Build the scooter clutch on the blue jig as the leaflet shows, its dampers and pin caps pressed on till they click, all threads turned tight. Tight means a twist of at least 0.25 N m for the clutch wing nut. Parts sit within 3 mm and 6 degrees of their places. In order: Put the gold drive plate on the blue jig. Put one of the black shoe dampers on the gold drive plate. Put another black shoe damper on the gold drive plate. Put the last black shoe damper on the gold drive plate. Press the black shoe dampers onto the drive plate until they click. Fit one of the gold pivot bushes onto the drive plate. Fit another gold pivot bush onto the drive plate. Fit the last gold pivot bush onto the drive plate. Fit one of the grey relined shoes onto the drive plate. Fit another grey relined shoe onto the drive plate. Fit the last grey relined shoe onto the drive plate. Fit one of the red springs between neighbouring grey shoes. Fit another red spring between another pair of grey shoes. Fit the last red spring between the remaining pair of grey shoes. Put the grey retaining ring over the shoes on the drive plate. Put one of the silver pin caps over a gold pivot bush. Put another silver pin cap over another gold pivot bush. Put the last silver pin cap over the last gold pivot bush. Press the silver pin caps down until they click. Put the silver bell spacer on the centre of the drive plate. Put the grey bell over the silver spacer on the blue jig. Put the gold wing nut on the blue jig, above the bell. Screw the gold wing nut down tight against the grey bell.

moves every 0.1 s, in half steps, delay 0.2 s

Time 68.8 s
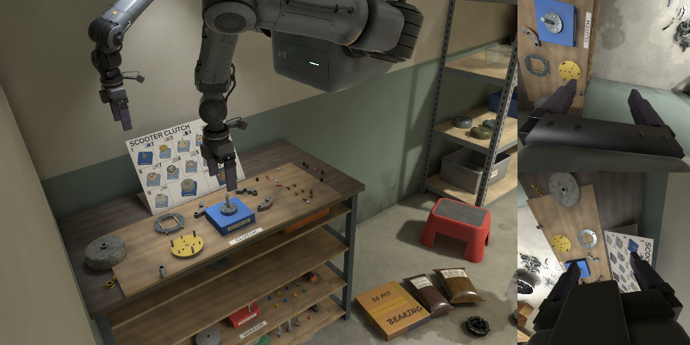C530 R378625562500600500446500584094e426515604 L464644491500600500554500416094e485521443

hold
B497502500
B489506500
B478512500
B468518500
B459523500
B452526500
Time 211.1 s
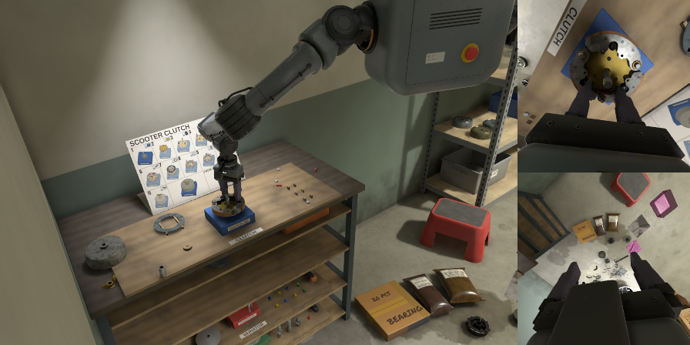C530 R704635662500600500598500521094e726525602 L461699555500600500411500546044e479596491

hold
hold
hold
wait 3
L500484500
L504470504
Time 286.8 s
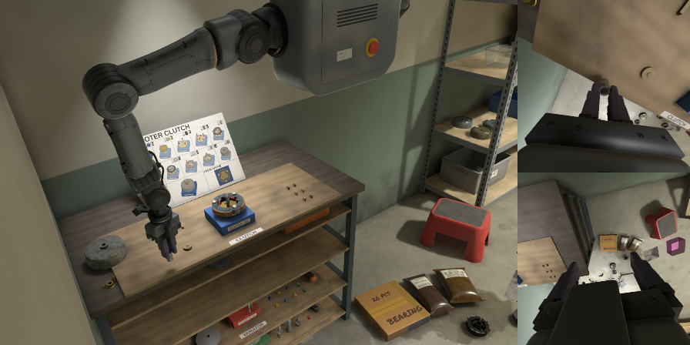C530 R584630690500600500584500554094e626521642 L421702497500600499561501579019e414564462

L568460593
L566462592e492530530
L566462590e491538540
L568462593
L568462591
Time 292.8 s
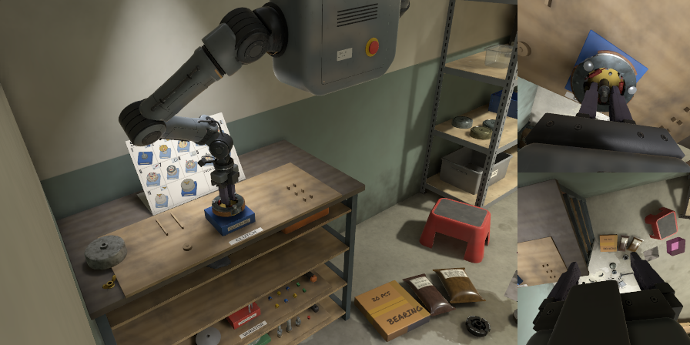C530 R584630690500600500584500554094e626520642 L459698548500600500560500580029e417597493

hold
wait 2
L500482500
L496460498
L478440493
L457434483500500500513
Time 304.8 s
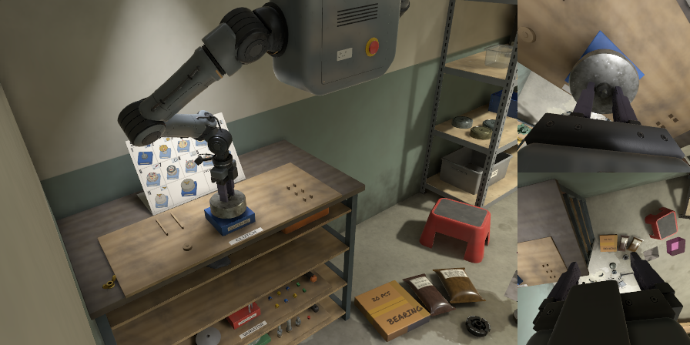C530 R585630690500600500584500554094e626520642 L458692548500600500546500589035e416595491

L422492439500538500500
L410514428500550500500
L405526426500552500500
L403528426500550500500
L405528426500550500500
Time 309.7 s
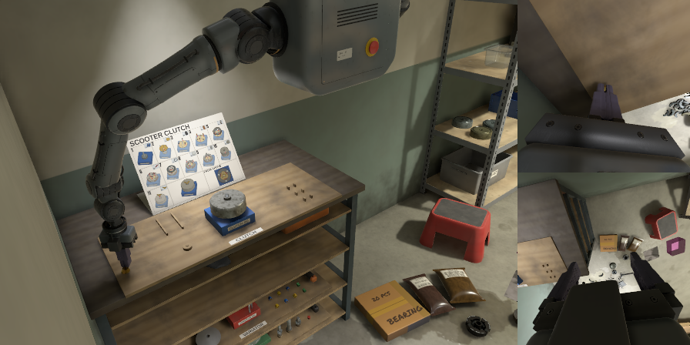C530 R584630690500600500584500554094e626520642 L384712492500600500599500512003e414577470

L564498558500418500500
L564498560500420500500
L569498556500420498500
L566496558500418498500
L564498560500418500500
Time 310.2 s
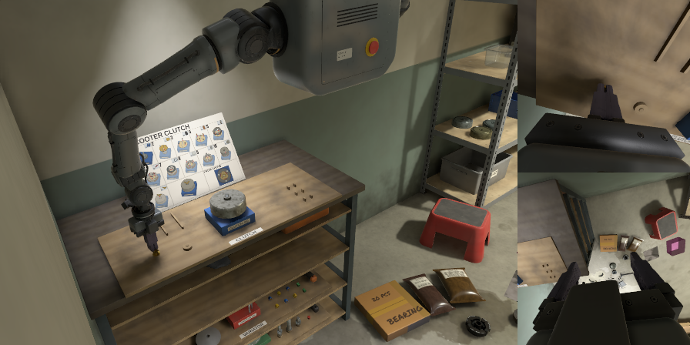C530 R584630690500600500584500554094e626520642 L402711508500600500563500578003e415578470

L560498558500418500500
L557500552500420500500
L545502541500420500500
L538504534500428498500
L534508530500452498500
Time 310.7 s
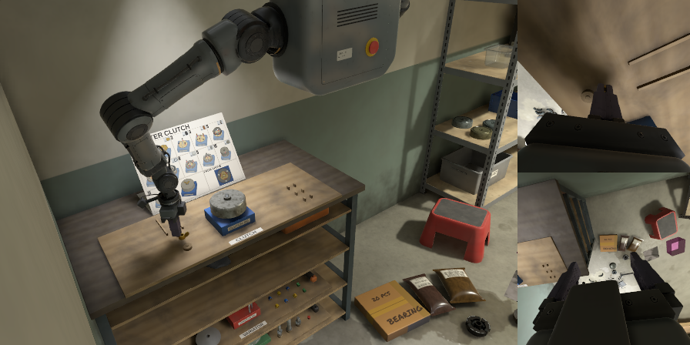C530 R584630690500600500584500554094e626520642 L418711523500600500491500600003e417585472

L534514530500476500500
L527518524
L513518513
L504510504
hold
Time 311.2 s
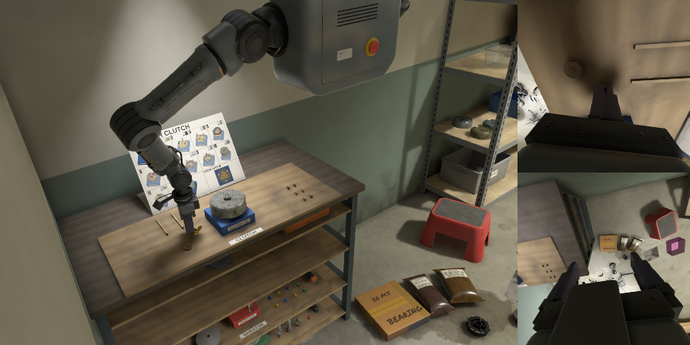C530 R585630690500600500584500554094e626520642 L425715529501600500468500595003e419592475

L500500500
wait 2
L500502500
L500504500
L500504500
L500504500
L500504500
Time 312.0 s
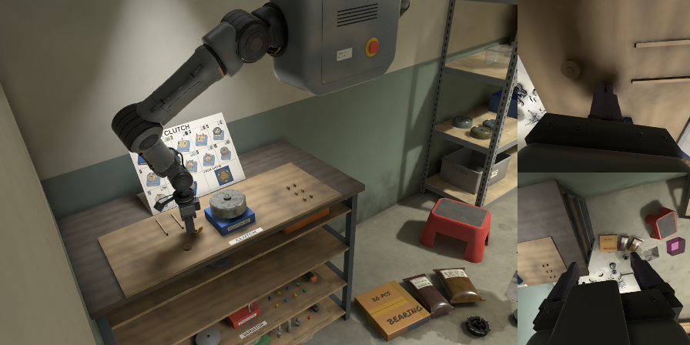C530 R584630690500600500584500554094e626520642 L425716529500600500468500595003e420593476

L500504500
L500500500
hold
hold
hold
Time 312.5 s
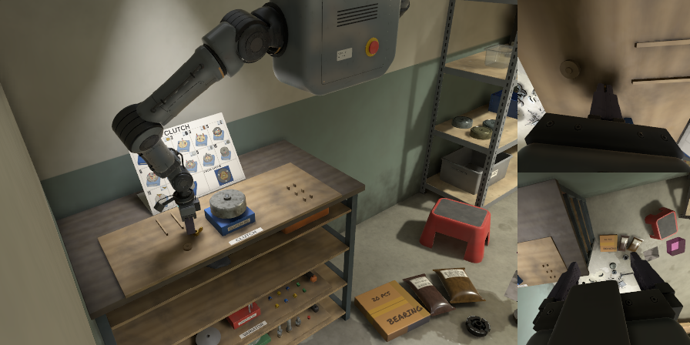C530 R584630690500600500584500554094e626520642 L425716530501600500468500595003e420593476

hold
hold
L500500500500500500520
hold
hold
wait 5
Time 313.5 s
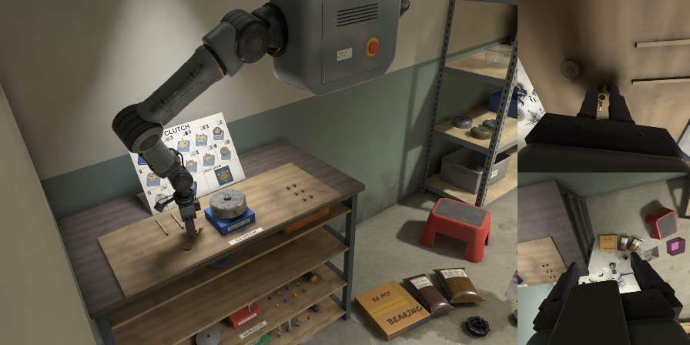C530 R584630690500600500584500554094e626520642 L425716529501600500468500595023e420593476

L500484500500498500500
L502472500500492500540
L502478500500472500540
L504492502498448500540
L504496504498432500540
L506496504500426500540
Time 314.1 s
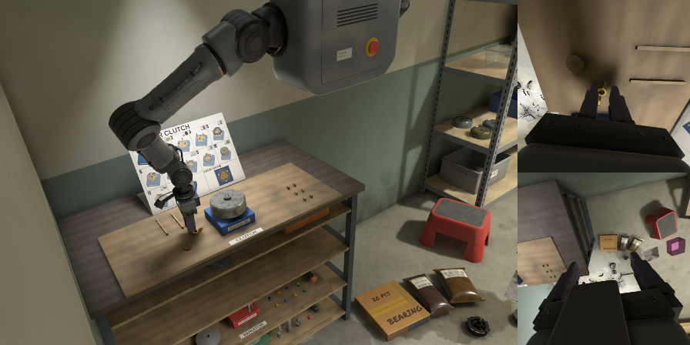C530 R584630690500600500584500554094e626520642 L426712530500600500449500586023e419591474

L506496502500424500537
L508496503500424500500
L508494504500424500500
L506494504500424500500
L504496504500428500500
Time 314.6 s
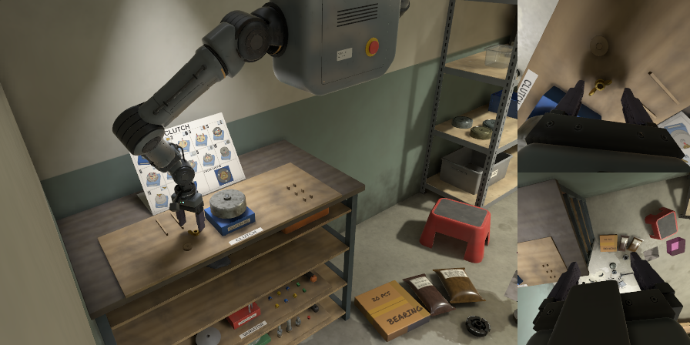C530 R584630690500600500584500554094e626520642 L428710531500600500403500523068e422593472

L504496504500434500500
L504498502500446500500
L504500500500462500500
L502498502500476500500
L502496502500484500500
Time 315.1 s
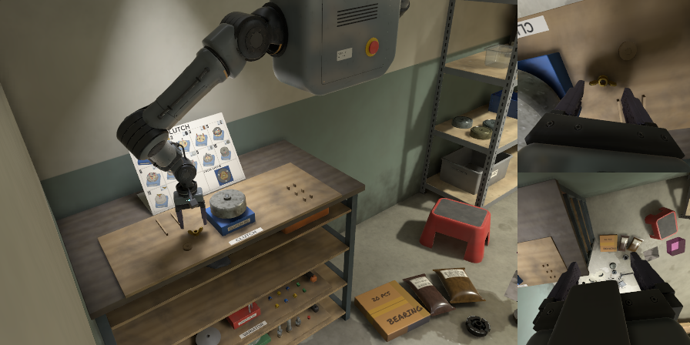C530 R584630690500600500584500554094e626520642 L428710531500600500403500475068e424595470

L502498500500492500500
hold
hold
hold
hold
hold
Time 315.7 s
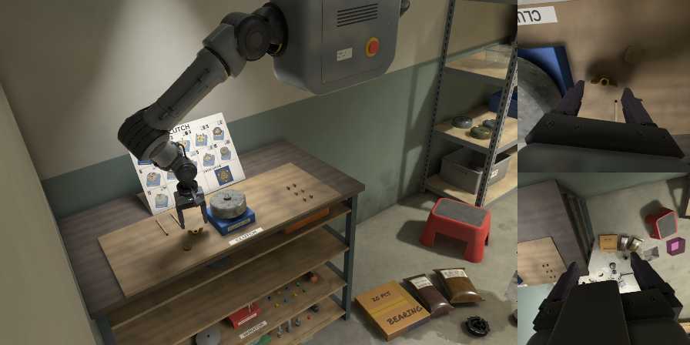C530 R584630690500600500584500554094e626520642 L429709532500600500405500468068e424595470

hold
L500516500
L500530500
L502530502
L500524500
L498514500
hold
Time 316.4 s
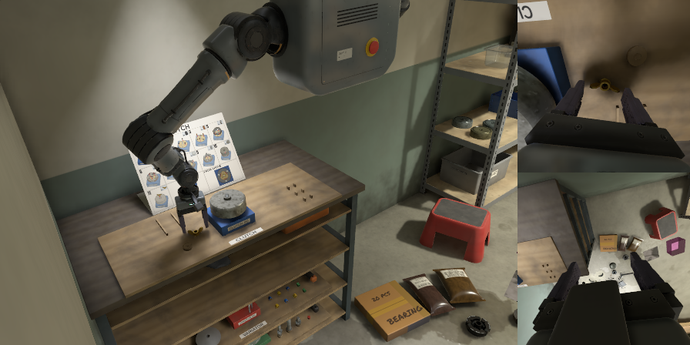C530 R584630690500600500584500554094e626520642 L429715532500600500405500468068e426599471

hold
L500500500500500500460
L500500500500500500460
L500500500500500500460
L500500500500500500460
L500500500500500500490
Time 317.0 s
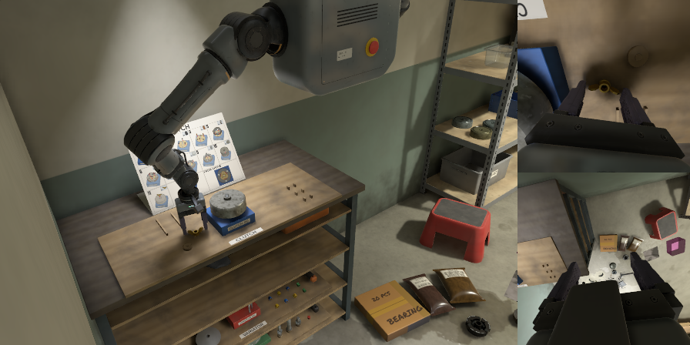C530 R584630690500600500584500554094e626520642 L429716532500600500405500468054e426599471

L500500500500500500490
L500500500500500500490
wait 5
L500484500
L500464500
L498440500
L502420500e473452490
L517408511498498500500
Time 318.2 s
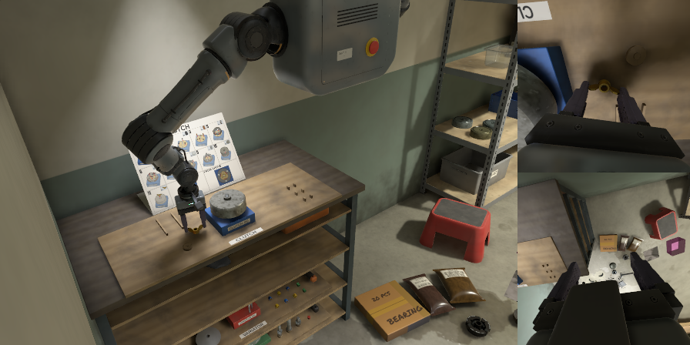C530 R584630690500600500584500554094e626520642 L429710532500600500405500468053e424595469

L537410522498496498500
L562432538500496498500
L579454547500494500500
L587466552500494500500
L579470549500494500500e504544564
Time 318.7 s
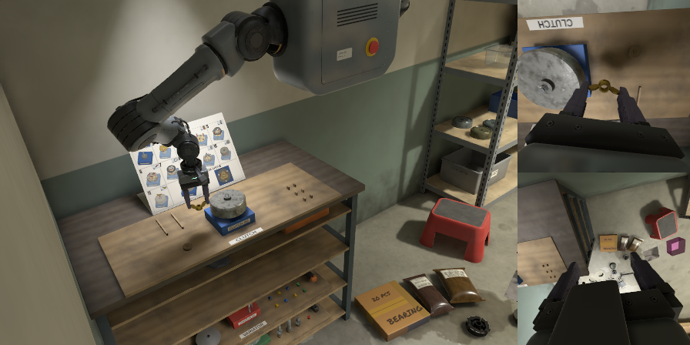C530 R584631690500600500584500554094e626520642 L439689537500600500406500466053e421592472

L562478538e494526566
L544486529498496500500e494518556
L531498518e498512536
L517506511e499506520
L508506504e499502508
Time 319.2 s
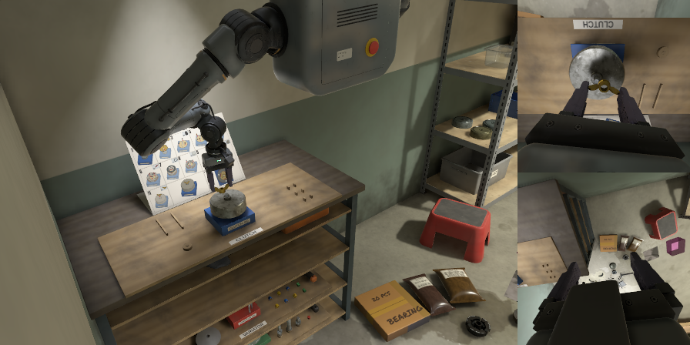C530 R584630690500600500584500554094e626520642 L457683549500600500408500461053e421600486

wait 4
L500500500
hold
hold
hold
L500502500
L500504500e494494502
L500508500e492492503
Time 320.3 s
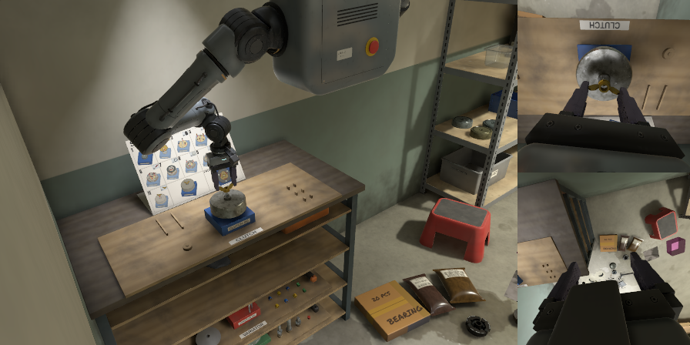C530 R584630690500600500584500554094e626520642 L458684549500600500408500461053e421601487

L498508500e492494503
L500510500e496496502
L502510500e500500500
L502512500
L502512500
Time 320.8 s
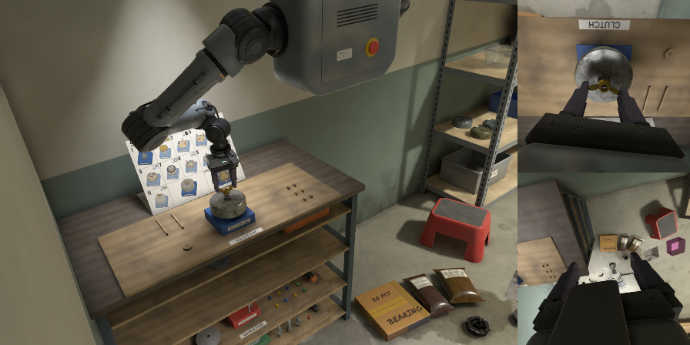C530 R584630690500600500584500554094e626520642 L457686549500600500408500461053e420599488

L500508500
hold
L502500500
hold
hold
hold
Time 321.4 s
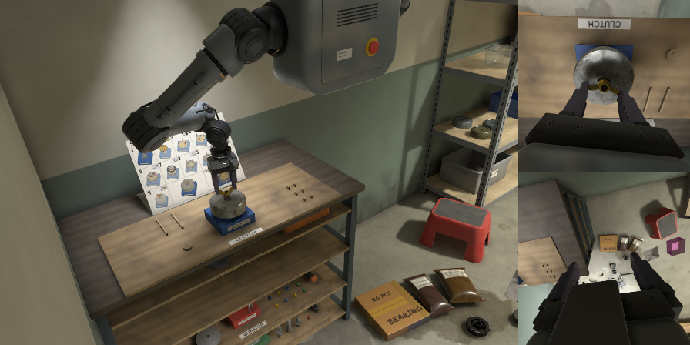C530 R584630690500600500584500554094e626520642 L458687549500600500408500461053e420600488

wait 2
L502500500500542500500
L504500500500586500500
L504500500500600500500
L504500500500600498500
L504500498500602498500
L504500498500602498500
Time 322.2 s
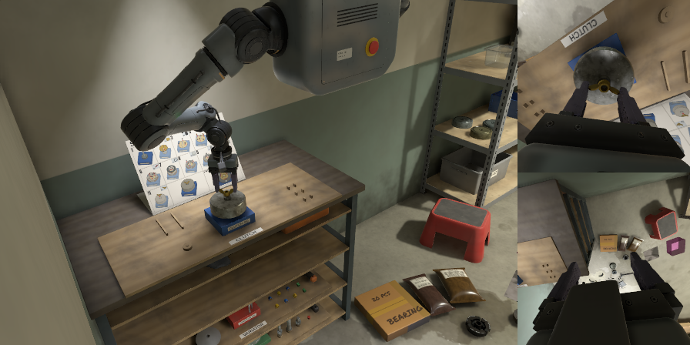C530 R584630690500600500584500554094e626520642 L458688549500600500404500530053e419598490

L504500498500600498500
L504500496500600498500
L502500496500600498500
L502500496500602500500
L500500496500602500500e489486511
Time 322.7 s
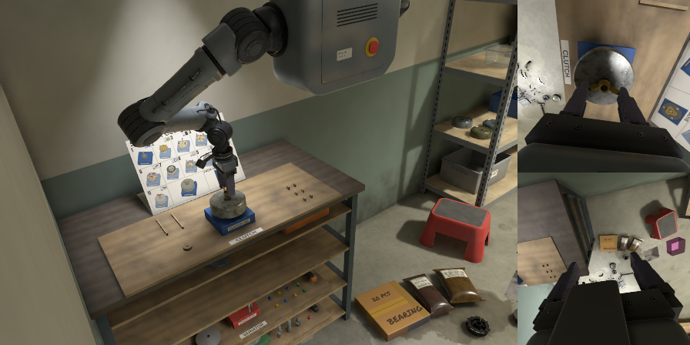C530 R584630690500600500584500554094e626520642 L459688548500600500469500595053e417596491

L500500496500594500500
L500500498500558500500
hold
L500500500500504500500
hold
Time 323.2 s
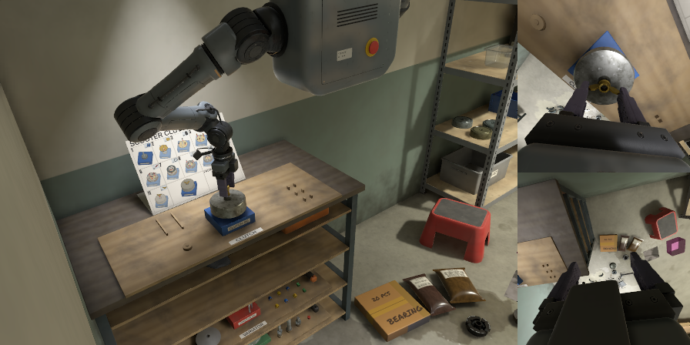C530 R584630690500600500584500554094e626520642 L459688548500600500533500594053e415594492

hold
L500500500500500500510
L500500500500500500509
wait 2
L496500502
L477500509
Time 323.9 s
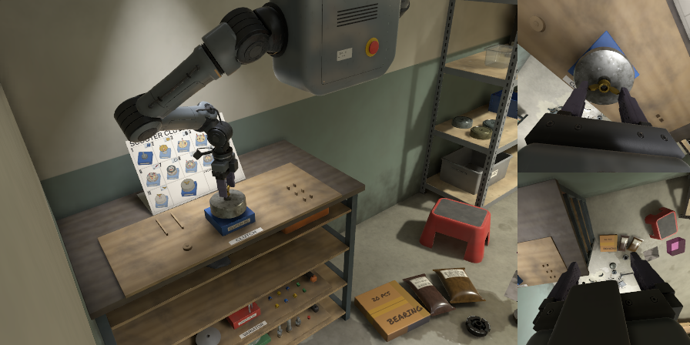C530 R584630690500600500584500554094e626520642 L459688548500600500534500594063e415594492

L461500512
L466500494
L488500473
L516500473
L535500484
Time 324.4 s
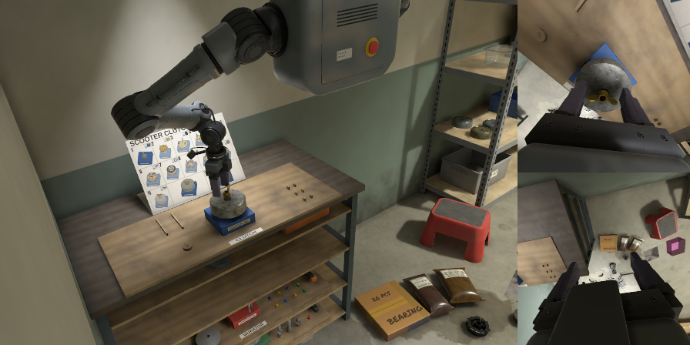C530 R584630690500600500584500554094e626520642 L453688548500600500534500594062e414590489

L545502483
L544502475500500500500
L530500468
L514500467
L496500468
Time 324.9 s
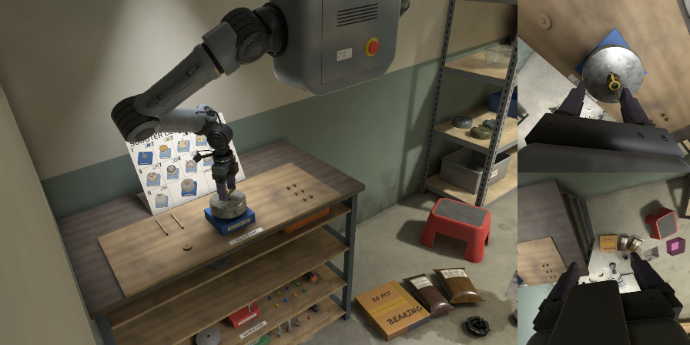C530 R585630690500600500584500554094e626520642 L461688541500600500533500594062e416592487

L484500469
L469502476
L459502485
L452500501
L451500515
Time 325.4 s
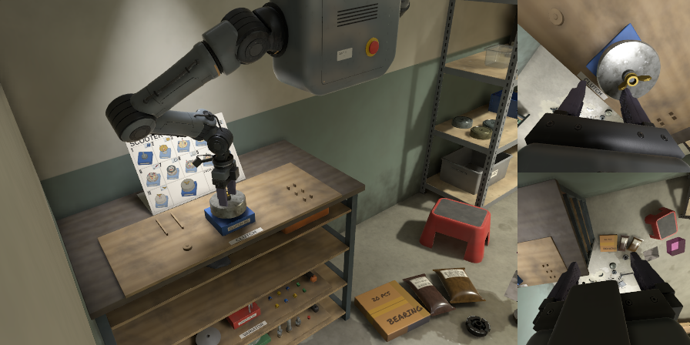C530 R585630690500600500584500554094e626520642 L457688534500600500534500594062e414586480

L456500525
L466498534
L484500537
L500500536
L514500531
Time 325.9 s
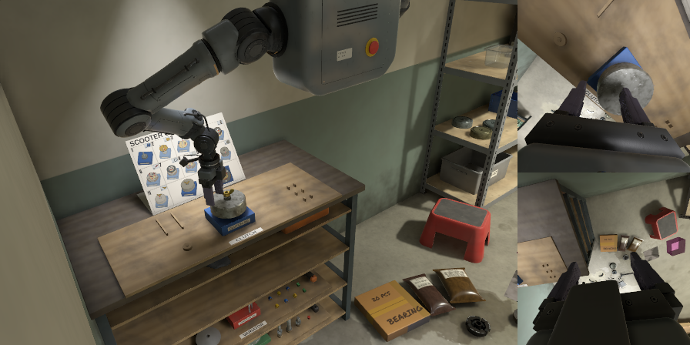C530 R584630690500600500584500554094e626520642 L448688539500600500534500594062e413585482

L526500528
L539500517
L546500503
L547500489
L546500477
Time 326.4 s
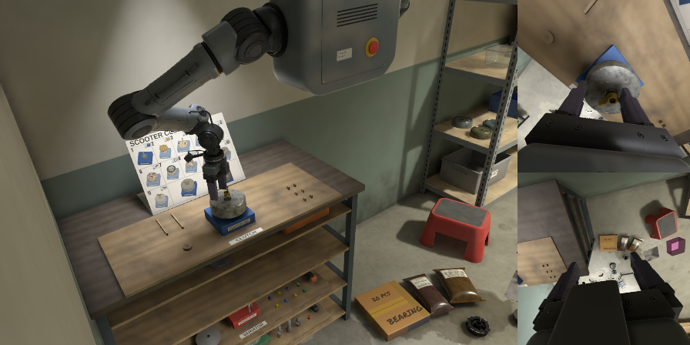C530 R584630690500600500584500554094e626520642 L454688545499600500533500594062e415591488

L536502468
L518502465
L500500464
L488500467
L474500474
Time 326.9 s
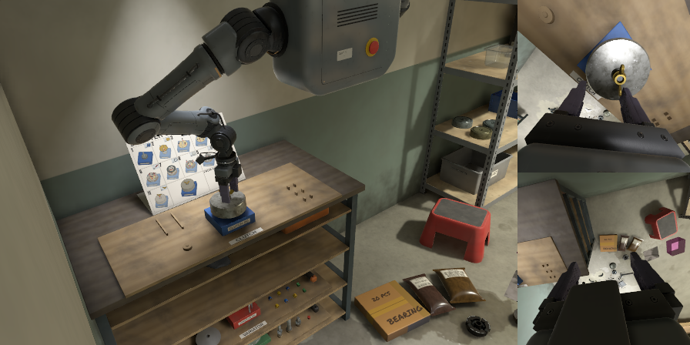C530 R585630690500600500584500554094e626520642 L462688538500600501533500594063e416591484

L461500483
L454500497
L453500509
L455500521
L462500532
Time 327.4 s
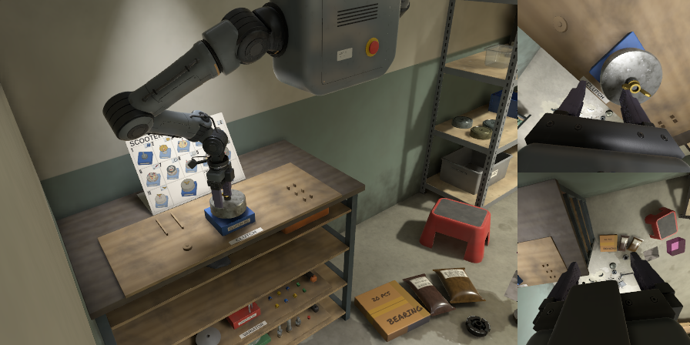C530 R585630690500600500584500554094e626520642 L454688534500600500534500594062e414585479

L480500537
L496500536e498512530
L510500533
L522500529
L537500518
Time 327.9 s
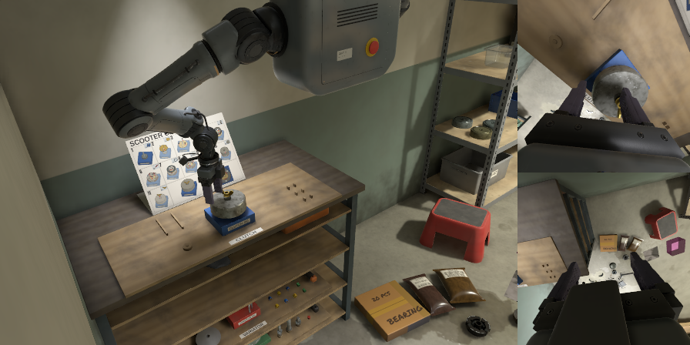C530 R584631690500600500584500554094e626520642 L448689542500600499534501594061e413587485

L546500507
L549500493
L547502481
L536502468
L522500463
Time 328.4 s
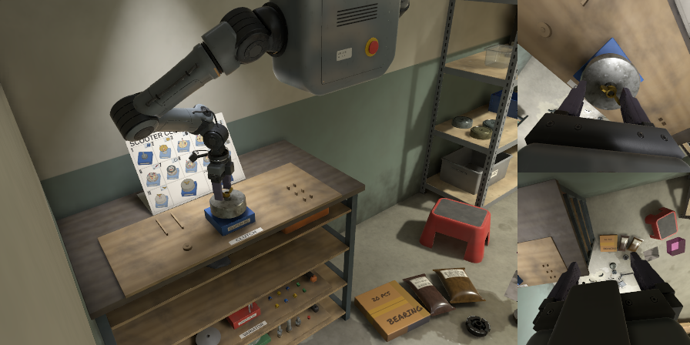C530 R584630690500600500584500554094e626520642 L459689543499600500533500594062e415592489

L506500464
L494502468
L478502473
L465500480
L454500491
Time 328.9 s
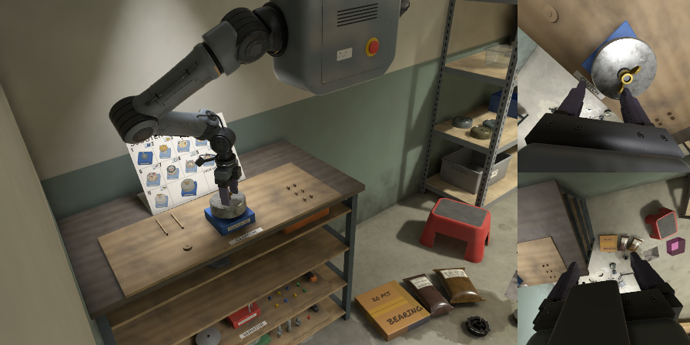C530 R585630690500600500584500554094e626520642 L461689536500600501533499594063e415588482

L452500505
L453500519
L458500529
L474500536
L492500538
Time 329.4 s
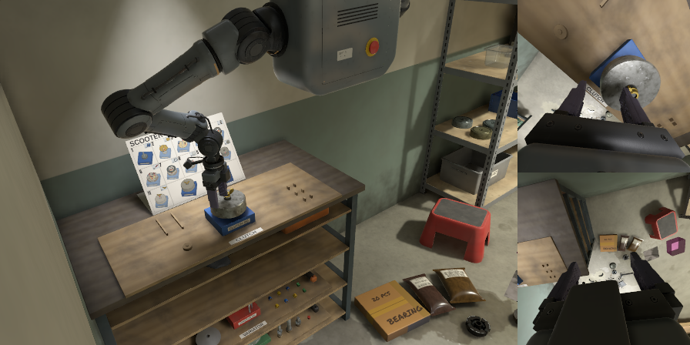C530 R584630690500600500584500554094e626520642 L449689537500600500534500594062e413585481

L506500532
L518500529
L531500522
L541500513
L548500497
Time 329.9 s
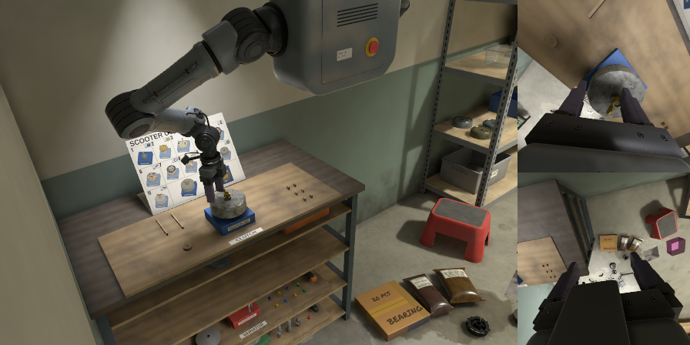C530 R584630690500600500584500554094e626520642 L451689544500600500533500594062e414590487

L549500483
L539502478
L523502477
L511500481
L507500486
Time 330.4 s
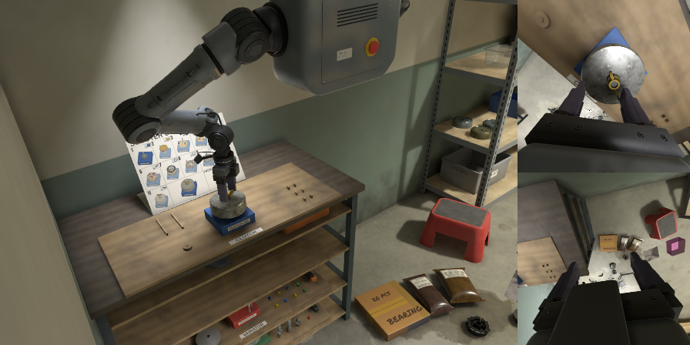C530 R585630690500600500584500554094e626520642 L461689542500600500533500594062e416593487

L499500512
L490500535
L481500543
L476500533e494498526
L483500517
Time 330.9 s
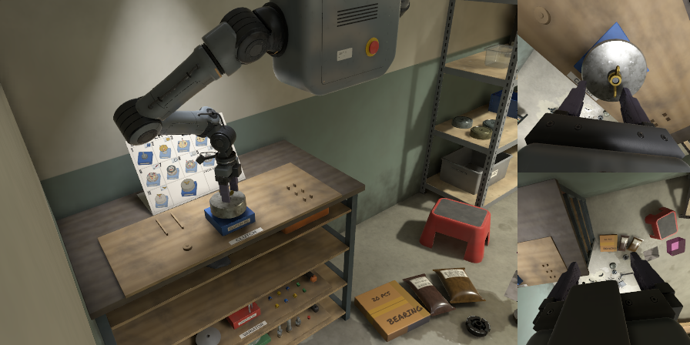C530 R584630690500600500584500554094e626520642 L461689545500600500533500594062e416594490

hold
hold
hold
hold
hold
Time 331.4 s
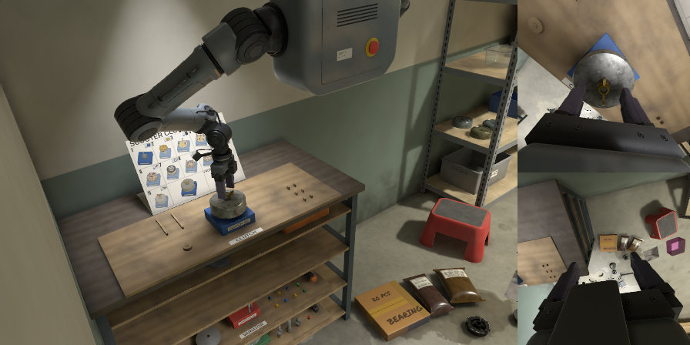C530 R584630690500600500584500554094e626520642 L458689548500600500533500594062e415594492

hold
hold
L500500500500500500460
L500500500500500500460
L500500500500500500460
hold
hold
L500500500500500500460
L500500500500500500464
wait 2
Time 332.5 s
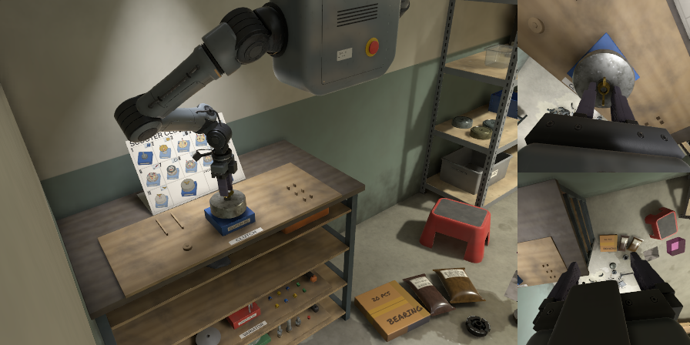C530 R584630690500600500584500554094e626520642 L458689548500600500533500594018e415594492

hold
hold
hold
L500500500500544500500
L500500500500586500500
L500500500500602500500
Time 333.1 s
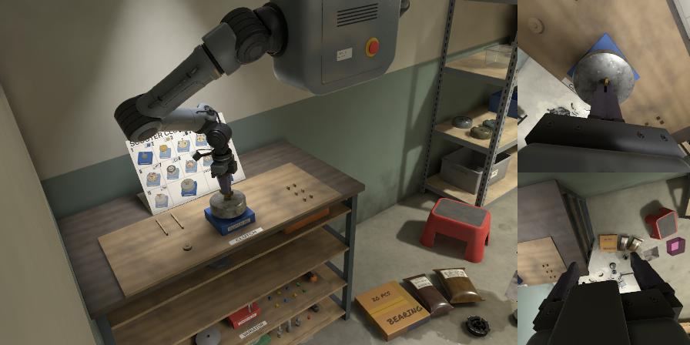C530 R584630690500600500584500554094e626520642 L458689548500600500537500593003e415593493

L500500500500602500500
L500500500500602500500
L500500500500602500500
L500500500500602500500
L500500500500604500500
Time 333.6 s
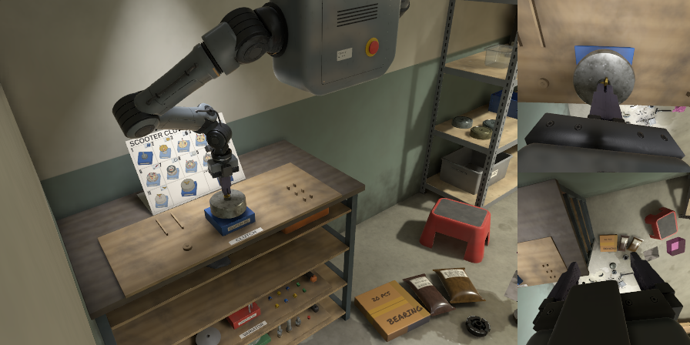C530 R584630690500600500584500554094e626520642 L458689548500600500597500523003e414591495

L500500500500604500500
L500500500500602500500
L500500500500602500500
L500500500500598500500e493486516
L500500500500572500500
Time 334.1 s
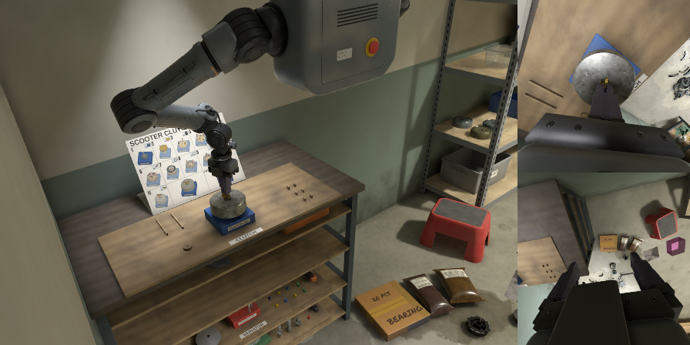C530 R584630690500600500584500554094e626520642 L458689548500600500566500425003e412589497

L500500500500546500500
L500500500500534500500
L500500500500532500500
L500500500500524500500
L500500500500516500500
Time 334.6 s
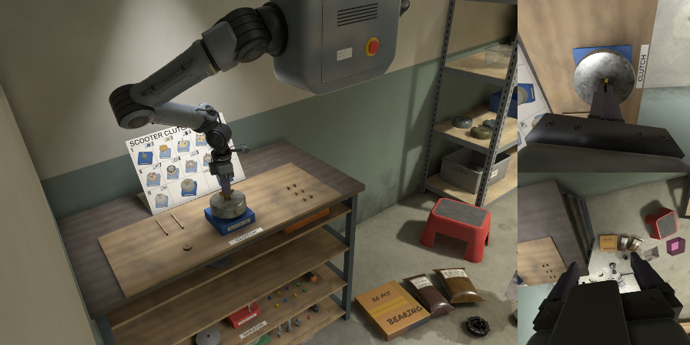C530 R584630690500600500584500554094e626520642 L458689548500600500527500404003e411587499

L500500500500512500500
L500500500500512500500
L500500500500512500500
L500500500500510500500
L500500500500508500500
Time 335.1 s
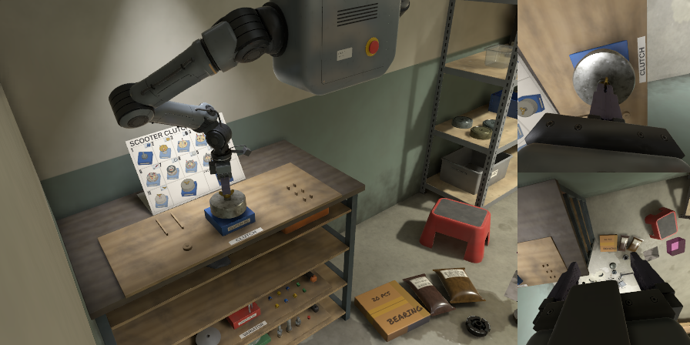C530 R584630690500600500584500554094e626520642 L458689548500600500513500401003e411587499

L500500500500500500500
hold
hold
hold
hold
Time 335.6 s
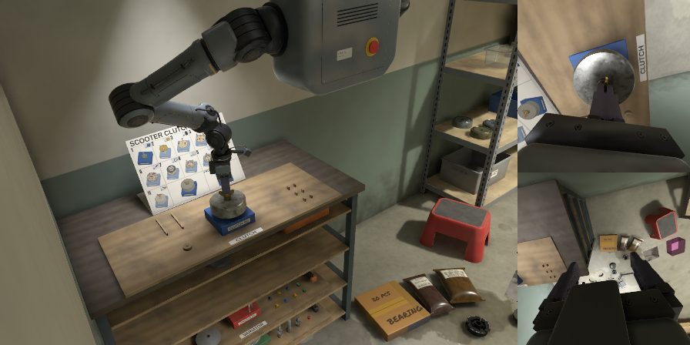C530 R584630690500600500584500554094e626520642 L458689548500600500512500401003e411587499

L500500500500502500500
L500500500500510500500
L500500500500520500500
L500500500500526500500
L500500500500524500500
L500500500500516500500
L500500500500510500500
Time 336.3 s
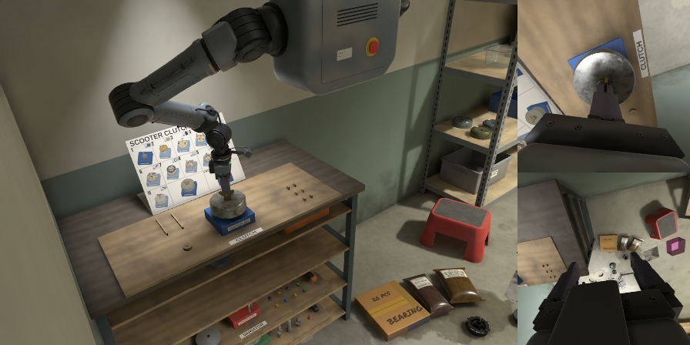C530 R584630690500600500584500554094e626520642 L458689548500600500497500400003e411586499

hold
hold
L500500500500504500521
hold
hold
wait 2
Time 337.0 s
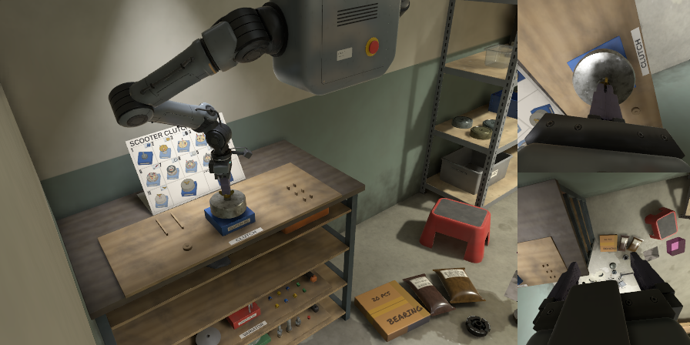C530 R584630690500600500584500554094e626520642 L458689548500600500496500400005e411586499

hold
L500490500500500500526
L500472500
L518456501500498500500
L548446501
